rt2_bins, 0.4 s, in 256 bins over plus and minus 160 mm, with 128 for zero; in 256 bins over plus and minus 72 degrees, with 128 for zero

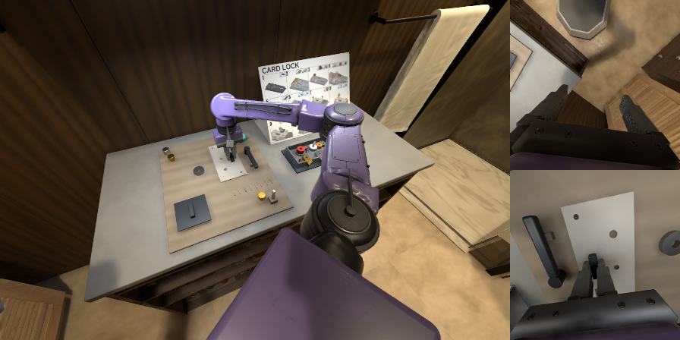R 487 -422 28, 0 0 -100, 51 86 0, 13. L 408 190 228, 0 0 -100, 0 100 0, 94. Base. Head -53 49. Camera 97 -62 549, 39 -52 -76, -80 -60 0

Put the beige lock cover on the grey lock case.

0 78 109 167 128 128 92 255 128 128 128 128 128 128 0 128 128 128 128 128
